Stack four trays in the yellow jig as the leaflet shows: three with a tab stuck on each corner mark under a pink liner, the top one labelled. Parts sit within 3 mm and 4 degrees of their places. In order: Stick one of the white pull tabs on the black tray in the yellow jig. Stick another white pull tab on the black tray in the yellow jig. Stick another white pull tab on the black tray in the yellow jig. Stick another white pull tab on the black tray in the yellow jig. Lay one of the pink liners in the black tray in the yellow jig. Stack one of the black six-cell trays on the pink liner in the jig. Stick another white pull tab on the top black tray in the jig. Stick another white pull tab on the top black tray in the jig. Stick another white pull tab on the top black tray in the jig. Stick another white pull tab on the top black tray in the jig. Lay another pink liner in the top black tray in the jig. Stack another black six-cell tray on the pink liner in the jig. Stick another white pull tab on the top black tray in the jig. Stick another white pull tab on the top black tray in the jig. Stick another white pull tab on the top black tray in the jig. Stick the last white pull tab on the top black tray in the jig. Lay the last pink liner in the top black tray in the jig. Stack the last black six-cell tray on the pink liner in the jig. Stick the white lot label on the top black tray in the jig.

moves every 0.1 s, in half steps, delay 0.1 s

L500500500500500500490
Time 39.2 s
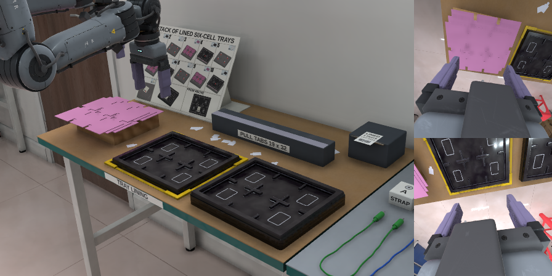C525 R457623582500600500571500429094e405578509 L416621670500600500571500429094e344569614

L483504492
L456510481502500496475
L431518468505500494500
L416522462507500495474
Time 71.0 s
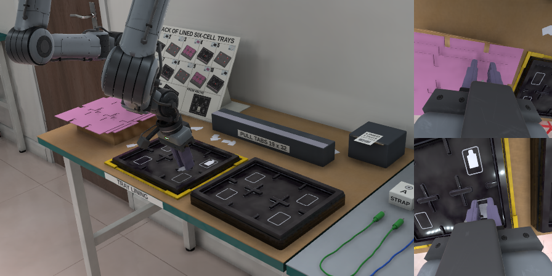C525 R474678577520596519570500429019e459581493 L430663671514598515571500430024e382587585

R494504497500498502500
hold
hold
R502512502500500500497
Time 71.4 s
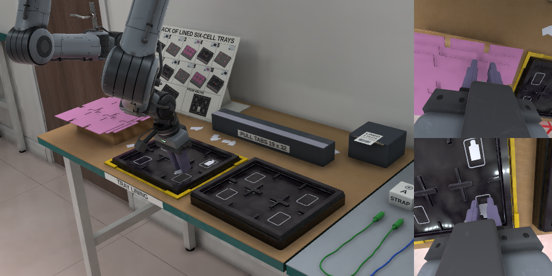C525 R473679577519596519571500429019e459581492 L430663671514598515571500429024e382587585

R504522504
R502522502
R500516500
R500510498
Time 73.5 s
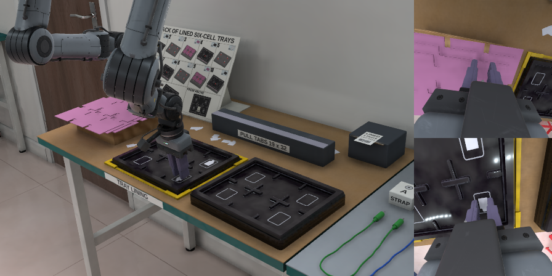C525 R471683575510599510571500429013e459583496 L430663671514598515571500429024e382587585

hold
R500502500498500502500
R500506500489500511500
R500512500480500518500
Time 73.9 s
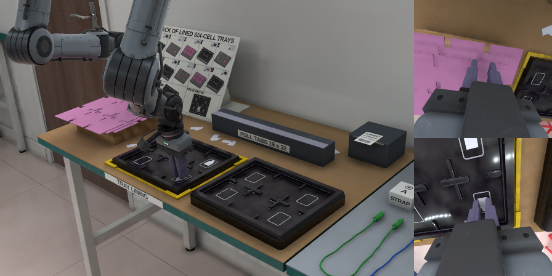C525 R471683575506600506571500429013e459583497 L430663670514598515571500430024e382587585

R502514502487500513500
R500514502495500506500
hold
hold
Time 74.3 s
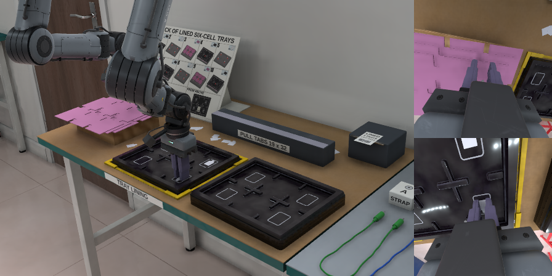C525 R472685576500600500571500429013e459585501 L431663671514598515571500430024e382587585

hold
hold
R498492498500498500514
R500476500500496500500
R507468511500488498500
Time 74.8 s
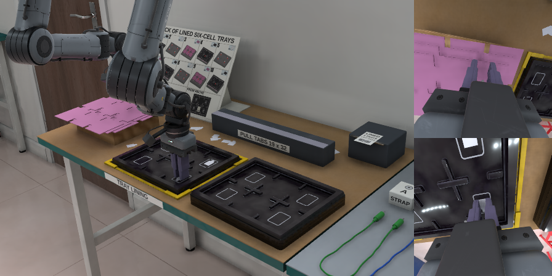C525 R471682576500600500572500430013e460585500 L430663671514598515571500429024e382587585

R512470521500480498500
R517478532502472498500
R518486536502468500500
R520494538502464500500
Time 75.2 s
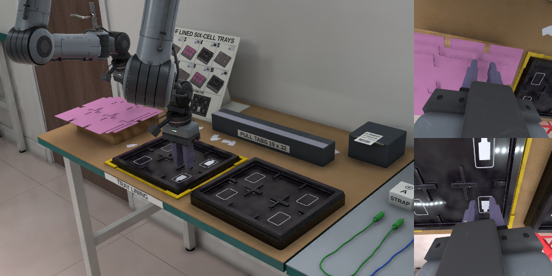C525 R475677582501600501584500446027e469588501 L430663671514598515571500430024e382587585

R520498540502464498500
R520498538504464498500
R520498538504462500500
R520500538502464500500
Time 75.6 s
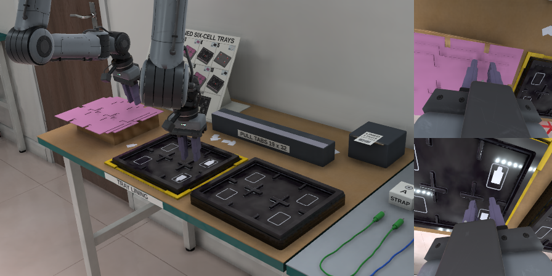C525 R479677590501600504596500472027e475591505 L430663671514598515571500430024e382587585

R522500541502464498500
R522500541504464500500
R520500538504464500500
R520500538502464500500
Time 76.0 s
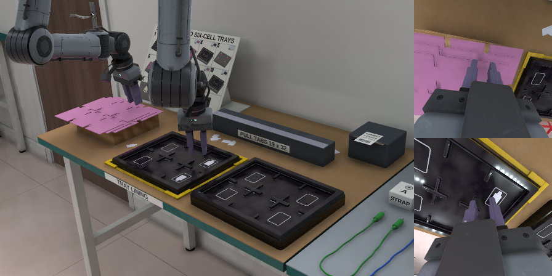C525 R484677599500600506600500500027e478593511 L430663671514598515571500429024e382587585

R522498541502462500500
R520498540504462500500
R520500538504464500500
R520500538504464502500
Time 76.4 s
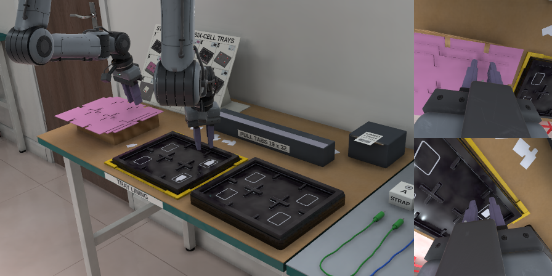C525 R489677608498600508596500528027e480595518 L430663671514598515571500430024e382587585

R520500538502464502500
R520500538502464500500
R522498541504464500500
R520498540504464502500
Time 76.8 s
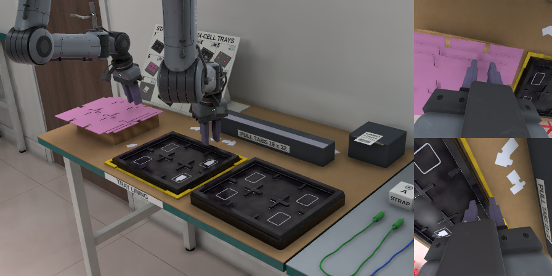C525 R494677616495599509584500554027e482596526 L430663671514598515571500430024e382587585

R520500538502464502500
R522500539502464502500
R522502539502464502500
R520504538502464502500
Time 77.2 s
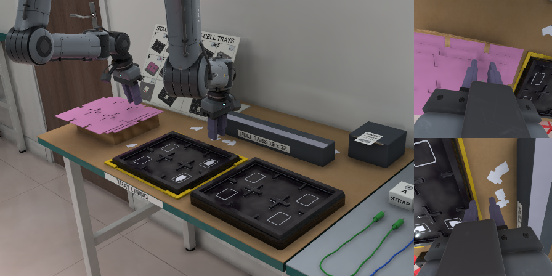C525 R498677625491599508566500575027e485597537 L430663671514598515571500430024e382587585

R518508536502466502500
R515510530502474502500
R512510519502482500500
R505506509500490500500
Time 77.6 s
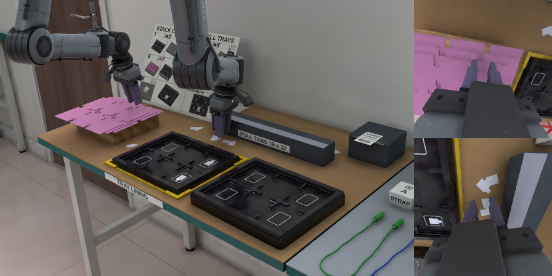C525 R502679632488599507549500587027e490596545 L430663671514598515571500429024e382587585

hold
hold
hold
R500474502500506500500
R500446504500514500497
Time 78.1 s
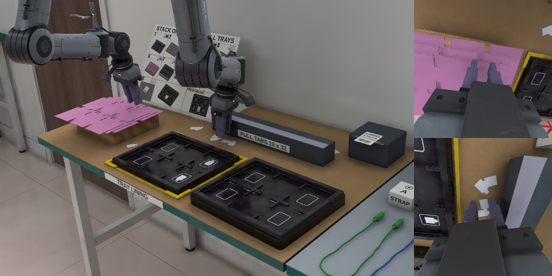C525 R502679632488599506548500588027e489596545 L430663671514598515571500429024e382587585

R497434506500520500500
R497438506500524500500
R495458506500528500500
R495478508500532500500
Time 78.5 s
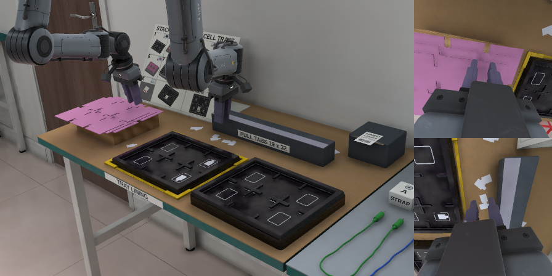C525 R501665633489599509562499579024e483596543 L430663671514598515571500429024e382587585

R495490508498534500500
R497494510500536500500
R497496510500536500500
R495498509500536500500
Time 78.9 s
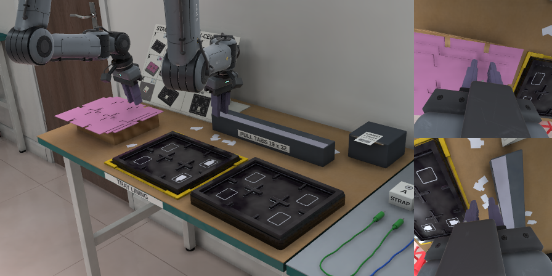C525 R501663635492599511581500559024e483596542 L430663671514598515571500430024e382587585

R495500509500538500500
R495500509500538500500
R495500509500536500500
R495500509500536500500
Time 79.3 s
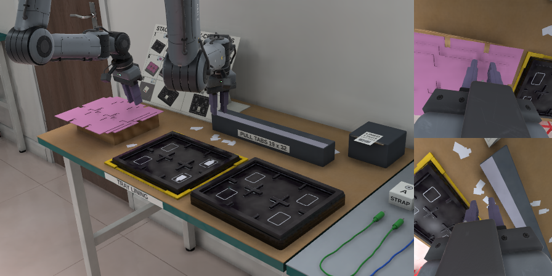C525 R499663637495599513594500534024e483596542 L430663671514598515571500430024e382587585

R495500508500538500500
R495500508500538500500
R495502509500536500500
R495504509500536500500
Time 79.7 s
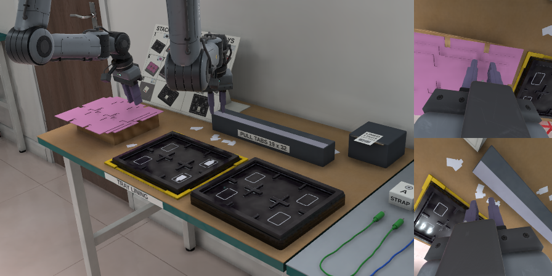C525 R498663639499599514600500506024e484596543 L430663671514598515571500429024e382587585

R495504509500536500500
R497508510500536500500
R495512509500534500500
R495518508500532500500
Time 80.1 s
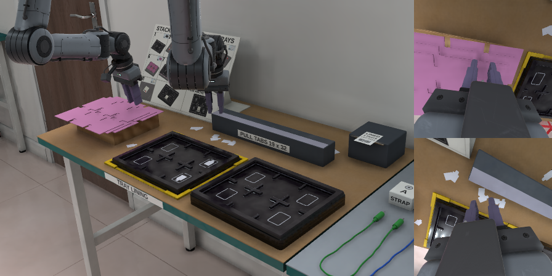C525 R498664641503599514598500478024e484596546 L430663671514598515571500430024e382587585

R497538506500524500500
R497558506500518500500
R498560504500512498500
R498552502500508498500e484494520
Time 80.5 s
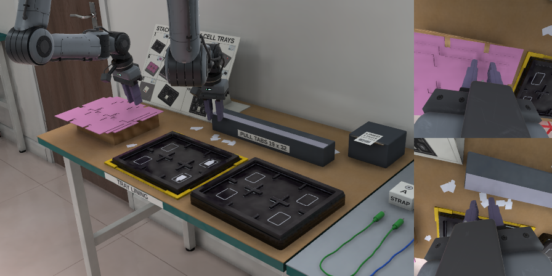C525 R497674642505599513592500461024e482595550 L430663671514598515571500430024e382587585

R500530500500504500500
hold
R502500500
hold
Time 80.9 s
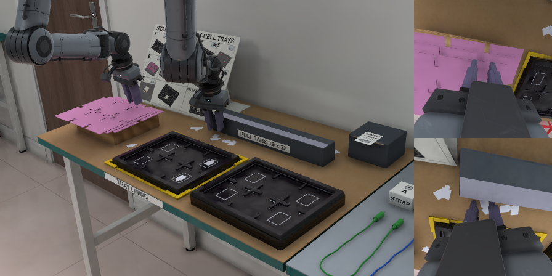C525 R497679643506599512591500459024e481594552 L430663671514598515571500429024e382587585

R500504500
R500518500500502500500
R500530500e503498508
R500526500502502500500e509500505
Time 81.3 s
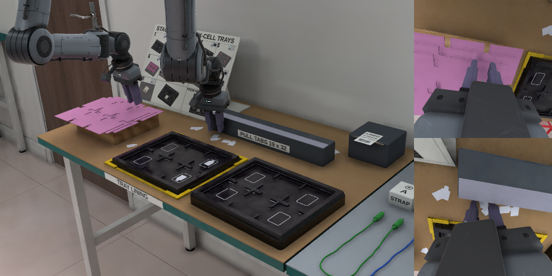C525 R497682643506599512591500458024e481594554 L430663671514598515571500430024e382587585

R500514500e510500501
R500506500500500500500
hold
hold
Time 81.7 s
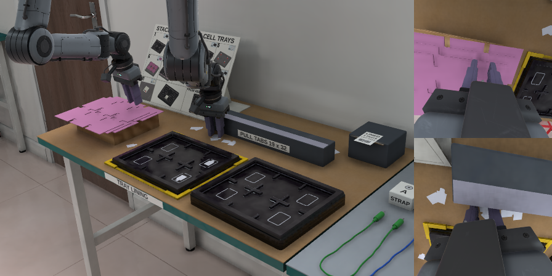C525 R497685643506599513590500457024e482594554 L430663671514598515571500430024e382587585

hold
R500502500500500500497
hold
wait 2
R500502500500500500497
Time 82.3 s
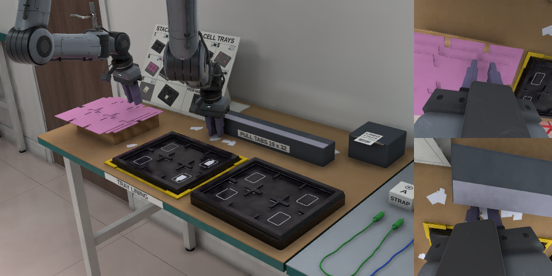C525 R497685643506599512590500457021e482594554 L430663671514598515571500429024e382587585

hold
hold
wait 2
R498502498500500500496
R498502498500500500509
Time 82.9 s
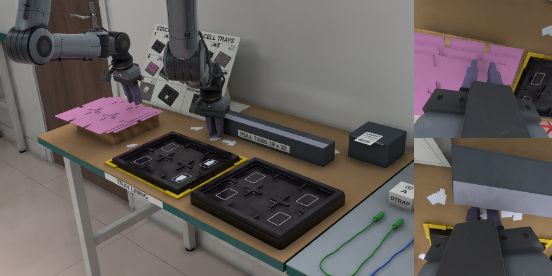C525 R497685643506599512590500457019e482594554 L430663671514598515571500429024e382587585

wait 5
R500504500500500500508
hold
R498504500
R494504499
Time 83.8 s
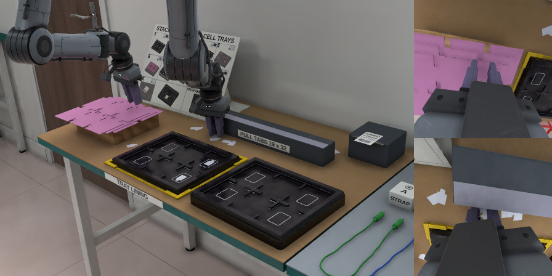C525 R497685643506599512590500457019e482594555 L430663671514598515571500430024e382587585

R492504499
R492504499
hold
hold
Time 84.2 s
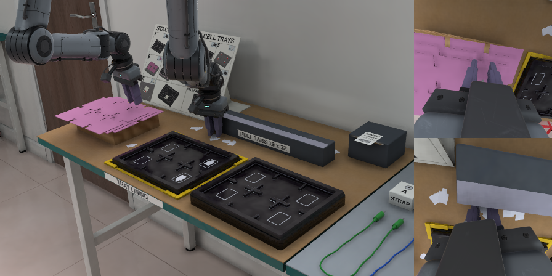C525 R496685643506599513590500457019e482594555 L430663671514598515571500429024e382587585

hold
R500504498513500495509
R500502498525500489500
R499502494528500487500
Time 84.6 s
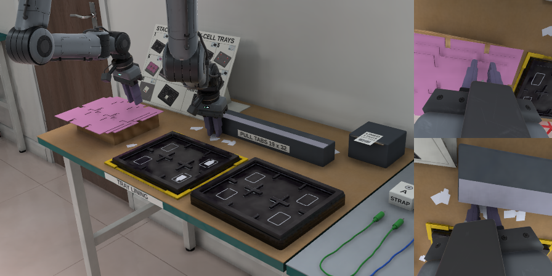C525 R496684644510597522590500457019e481595550 L430663671514598515571500429024e382587585

R498502496525500489500
R498502498525500489500
R498502496523500491500
R498502496515500494500
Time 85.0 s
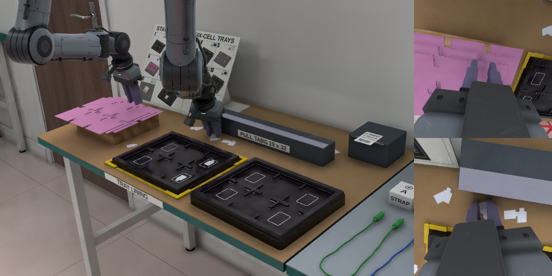C525 R496684643519590540591500457019e480596540 L430663671514598515571500429024e382587585

R498502496504500498500
R498494498
R496480498
R485466490498502502500
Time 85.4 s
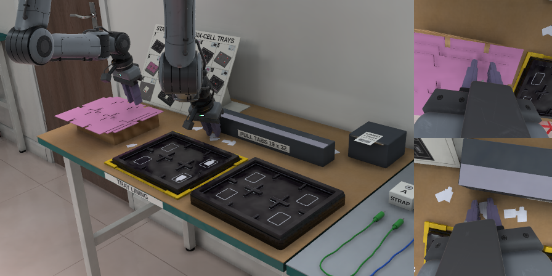C525 R495682643519589541591500457019e480596538 L430663671514598515571500429024e382587585

R470462479496506502500
R450472464496510502500
R433484452494514501500
R420492443492516503500
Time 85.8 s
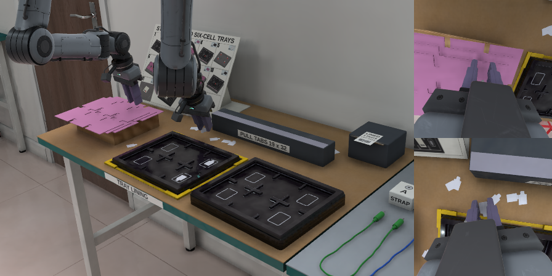C525 R485675635520591537587500451019e475596532 L430663671514598515571500429024e382587585

R414496440491516505500
R412500438491516505500
R412500438492516503500
R410500440491516505500
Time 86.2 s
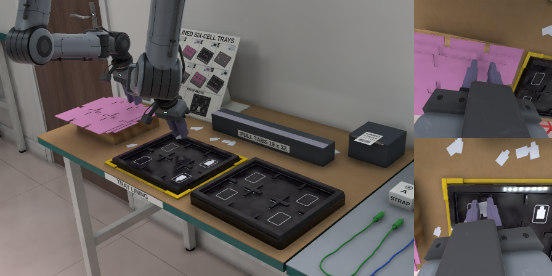C525 R465675622521593529581500441019e466594528 L430663671514598515571500429024e382587585

R412502440493518505500e455486487
R418506443493516505500
R427510448493514505500
R444516460496510504500
